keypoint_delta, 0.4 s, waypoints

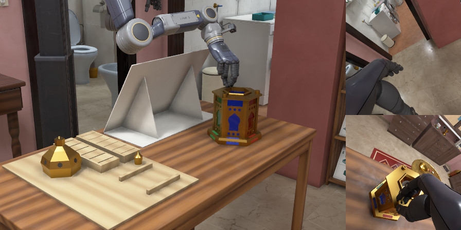R 192 377 1432, 0 100 0, 56 0 -83, 6, tips 15 36 124, 24 57 126, 6 58 126, -10 43 56, -22 42 50. L -97 199 2168, 0 100 0, -48 0 -88, 96, tips 15 12 123, 21 -106 124, 4 -106 125, -13 -107 122, -28 -104 102. Base. Camera 553, 0 33 94, 100 -1 0

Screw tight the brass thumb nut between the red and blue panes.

R501498500501499494499499504t499499500i500501500m500501500r500500500l500500500 L500500500 B500500500
